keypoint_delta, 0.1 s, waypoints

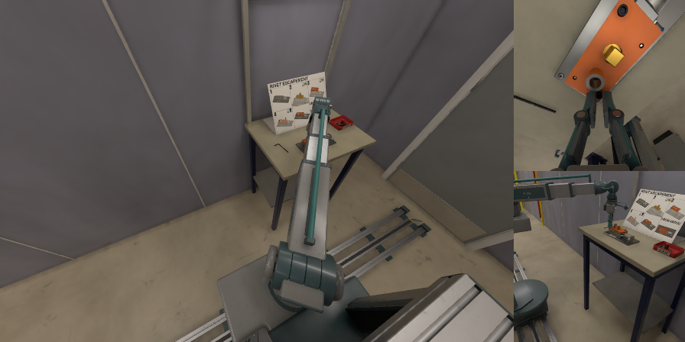R 299 644 743, 1 100 1, 91 0 -42, 9. Base. Camera 1558, 0 77 64, 100 0 0

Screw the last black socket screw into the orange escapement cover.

R496500504518500510480500488 B500500500
